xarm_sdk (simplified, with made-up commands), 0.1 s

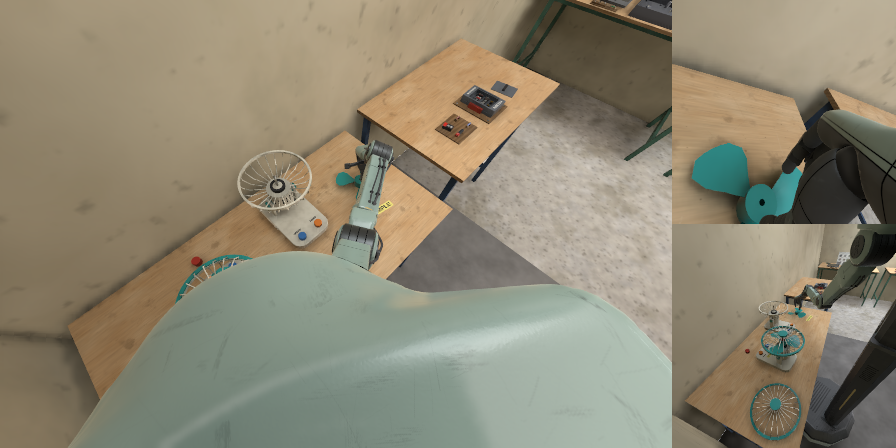R 667 -395 84, -1 -1 -100, 95 -30 0, 35, tips 19 19 148, 19 94 150, 8 52 89, -13 48 80. Base. Camera 88 -26 915, 42 -19 -89, -40 -92 0
arm.set_servo_cartesian([667.1, -394.5, 83.9, -179.8, 0.4, 72.3])
arm.set_gripper_position(259)
arm.move_thumb(19.4, 18.7, 148.4)
arm.move_index(19.4, 93.5, 149.7)
arm.move_middle(8.1, 52.3, 89.4)
arm.move_ring(-13.3, 48.4, 80.0)
base.move(0.0, 0.0, 0.0)

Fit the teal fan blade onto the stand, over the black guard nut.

arm.set_servo_cartesian([666.7, -395.6, 74.8, -179.6, 0.4, 72.7])
arm.move_thumb(19.4, 18.8, 148.4)
arm.move_index(19.3, 93.2, 149.7)
arm.move_middle(8.1, 53.0, 89.6)
arm.move_ring(-13.3, 48.6, 80.5)
